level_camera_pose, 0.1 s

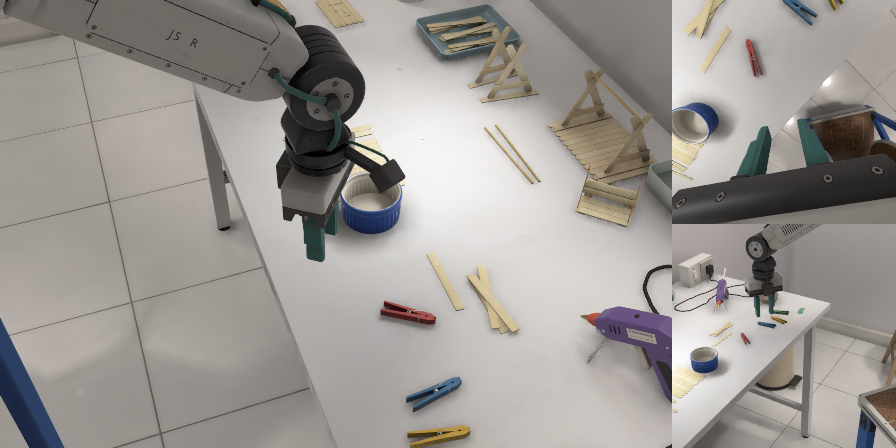R -31 677 665, -1 100 0, -31 0 -95, 35. Camera 1585, -2 70 71, 100 2 0
R492669416499600500469500405035

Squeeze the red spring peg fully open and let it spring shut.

R501676421500600500469500405035
